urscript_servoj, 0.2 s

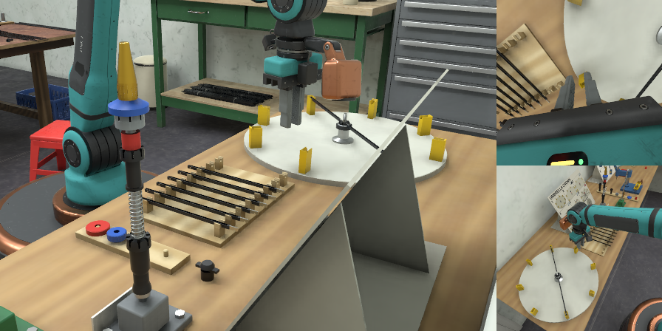R joints -7 8 100 0 72 7, 722 88 100, 0 1 -100, 0 100 1, 18. Camera 1351 -613 403, -67 63 -39, 68 73 2
servoj([-0.1301, 0.1396, 1.7475, 0.0052, 1.2483, 0.1262])
rq_move(213)

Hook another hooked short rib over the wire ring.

servoj([-0.0257, 0.1721, 1.7128, 0.0011, 1.2543, -0.1425])
